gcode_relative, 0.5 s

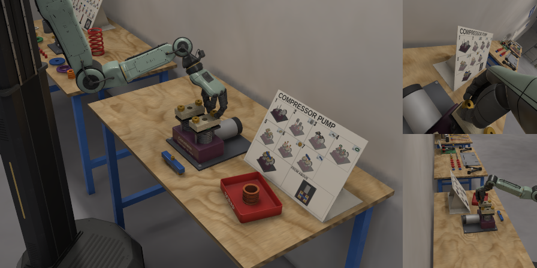R 566 213 190, 1 1 -100, 95 -32 0, 19, tips 20 37 149, 31 74 150, 8 76 150, -13 52 67. Base. Camera 1029 -1315 1103, -27 80 -54, 95 31 -1

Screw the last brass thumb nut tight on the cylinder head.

G91 G1 X-0.1 Y0.2 Z0.7 A-0.2 B0.0 C-42.4 S3.9
